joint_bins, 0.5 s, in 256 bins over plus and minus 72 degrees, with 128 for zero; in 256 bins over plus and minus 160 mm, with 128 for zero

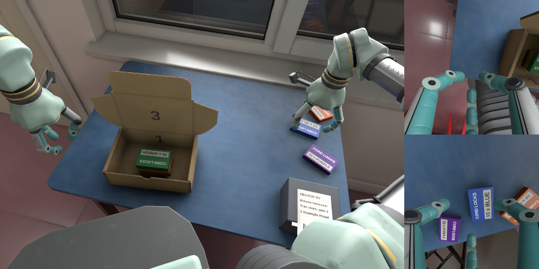R joints 114 81 -118 89 -118 103 -124, 405 -571 67, 0 1 -100, 15 -99 -1, 84, tips 0 -50 146, 43 25 146, -43 25 146. L joints 114 24 -111 103 -98 90 -31, 472 88 136, 0 1 -100, 23 -97 -1, 29, tips 0 23 147, 19 -11 147, -20 -11 146. Torso joints 202. Base. Camera 65 -124 620, 55 -19 -81, -29 -96 2

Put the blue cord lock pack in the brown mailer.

124 127 128 125 131 122 125 151 128 128 128 128 128 128 128 128 128 128 128 128 128 128 128 128 52 128 128 128 128 128 128 128 128 128 128 128 128 128
